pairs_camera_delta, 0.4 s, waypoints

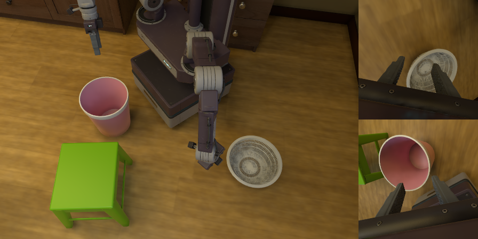R -371 -322 1273, 3 76 65, -13 -65 75, 58. L 158 167 1224, 24 20 95, 64 -77 0, 58. Camera 1405, 1 -49 -87

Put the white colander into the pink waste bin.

R: position x=+1 y=-26 z=+37 rotation rx=-3.0 ry=+3.6 rz=+5.2 | L: position x=+74 y=+69 z=+84 rotation rx=+3.1 ry=+15.8 rz=+15.6
